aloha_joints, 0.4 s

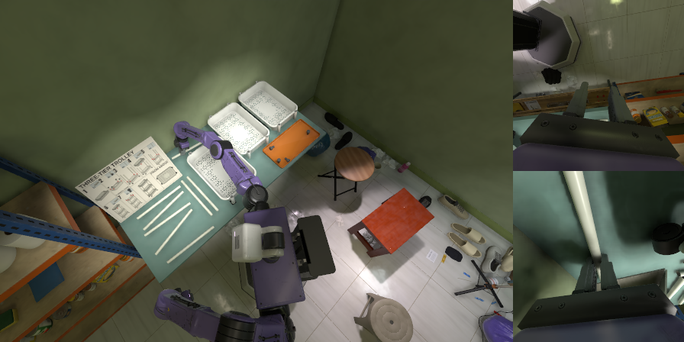R joints 108 69 25 36 -3 -75 -57, 467 -724 17, 31 14 -94, -41 91 0, 13. L joints 162 -9 20 114 17 -54 -41, 431 100 144, 0 0 -100, 97 25 0, 38. Torso joints 666. Base. Camera 97 87 1259, -5 -43 -90, -99 16 -2
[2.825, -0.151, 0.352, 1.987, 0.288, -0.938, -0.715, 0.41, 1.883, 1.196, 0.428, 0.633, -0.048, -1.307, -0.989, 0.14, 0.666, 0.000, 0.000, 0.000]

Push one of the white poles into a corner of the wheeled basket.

[2.825, -0.152, 0.352, 1.987, 0.288, -0.938, -0.715, 0.41, 2.204, 1.220, 0.296, 0.735, -0.236, -1.404, -0.828, 0.00, 0.666, 0.000, 0.000, 0.000]
